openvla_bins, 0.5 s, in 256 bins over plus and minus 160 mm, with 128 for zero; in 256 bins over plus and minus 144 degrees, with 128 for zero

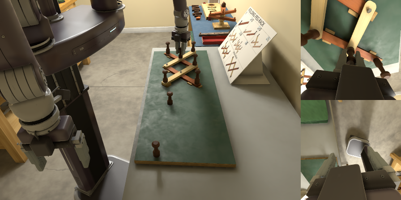R -202 144 497, 7 79 61, -100 8 1, 94. L 175 -279 1236, 7 79 62, -80 -33 50, 25. Base. Camera 633, -7 -79 -61

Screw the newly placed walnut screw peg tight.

128 128 128 128 128 128 255 128 128 128 125 88 97 96 128 128 128
